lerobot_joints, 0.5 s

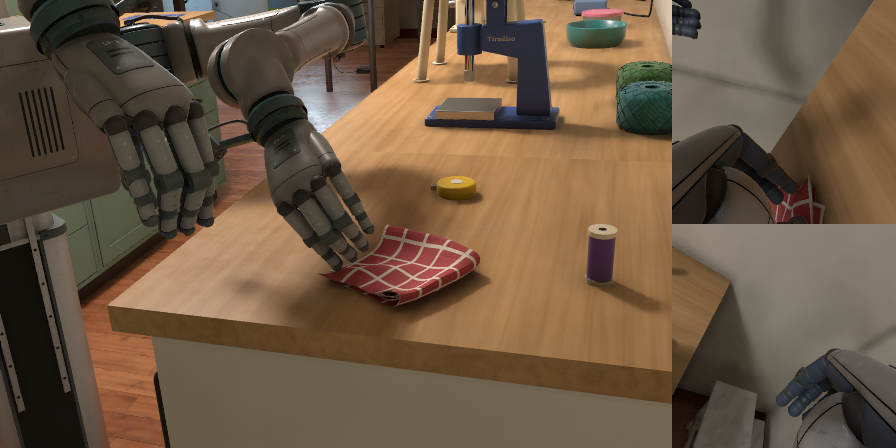R joints 135 26 60 88 84 69 -151, 611 -40 153, 0 0 -100, 99 17 0, 46, tips 15 17 122, 21 78 123, 4 78 123, -13 78 120, -27 80 107. L joints 106 62 79 123 -104 -73 40, 559 163 32, 36 38 -85, -75 66 -2, 20, tips 15 -30 122, 21 -65 123, 4 -65 123, -13 -66 120, -28 -68 108. Torso joints 675. Camera 1128 -291 354, -72 58 -37, 64 76 -6
{"right_j1.pos": 134.8, "right_j2.pos": 26.3, "right_j3.pos": 59.8, "right_j4.pos": 87.9, "right_j5.pos": 83.5, "right_j6.pos": 69.3, "right_j7.pos": -150.9, "right_grip.pos": 50, "right_thumb_x.pos": 15.4, "right_thumb_y.pos": 16.7, "right_thumb_z.pos": 121.8, "right_index_x.pos": 21.2, "right_index_y.pos": 78.5, "right_index_z.pos": 122.7, "right_middle_x.pos": 3.9, "right_middle_y.pos": 77.9, "right_middle_z.pos": 122.5, "right_ring_x.pos": -12.8, "right_ring_y.pos": 78.3, "right_ring_z.pos": 119.7, "right_little_x.pos": -27.4, "right_little_y.pos": 79.9, "right_little_z.pos": 106.8, "left_j1.pos": 106.0, "left_j2.pos": 61.8, "left_j3.pos": 78.7, "left_j4.pos": 123.0, "left_j5.pos": -104.1, "left_j6.pos": -73.0, "left_j7.pos": 40.3, "left_grip.pos": 21, "left_thumb_x.pos": 15.0, "left_thumb_y.pos": -30.0, "left_thumb_z.pos": 122.1, "left_index_x.pos": 21.4, "left_index_y.pos": -64.8, "left_index_z.pos": 123.1, "left_middle_x.pos": 3.8, "left_middle_y.pos": -65.0, "left_middle_z.pos": 122.8, "left_ring_x.pos": -12.6, "left_ring_y.pos": -65.7, "left_ring_z.pos": 119.8, "left_little_x.pos": -28.0, "left_little_y.pos": -68.4, "left_little_z.pos": 108.2, "t1.pos": 675.3}

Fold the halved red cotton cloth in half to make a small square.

{"right_j1.pos": 134.8, "right_j2.pos": 26.3, "right_j3.pos": 59.8, "right_j4.pos": 87.9, "right_j5.pos": 83.5, "right_j6.pos": 69.4, "right_j7.pos": -150.9, "right_grip.pos": 49, "right_thumb_x.pos": 15.5, "right_thumb_y.pos": 16.8, "right_thumb_z.pos": 121.8, "right_index_x.pos": 21.2, "right_index_y.pos": 79.1, "right_index_z.pos": 122.9, "right_middle_x.pos": 3.8, "right_middle_y.pos": 78.0, "right_middle_z.pos": 122.5, "right_ring_x.pos": -12.6, "right_ring_y.pos": 78.8, "right_ring_z.pos": 119.9, "right_little_x.pos": -27.3, "right_little_y.pos": 79.9, "right_little_z.pos": 107.1, "left_j1.pos": 105.0, "left_j2.pos": 61.9, "left_j3.pos": 77.8, "left_j4.pos": 123.2, "left_j5.pos": -106.3, "left_j6.pos": -71.9, "left_j7.pos": 41.0, "left_grip.pos": 21, "left_thumb_x.pos": 15.2, "left_thumb_y.pos": -30.2, "left_thumb_z.pos": 121.6, "left_index_x.pos": 21.4, "left_index_y.pos": -65.0, "left_index_z.pos": 122.9, "left_middle_x.pos": 3.8, "left_middle_y.pos": -64.8, "left_middle_z.pos": 122.6, "left_ring_x.pos": -12.6, "left_ring_y.pos": -65.8, "left_ring_z.pos": 119.7, "left_little_x.pos": -28.4, "left_little_y.pos": -69.7, "left_little_z.pos": 108.1, "t1.pos": 675.3}
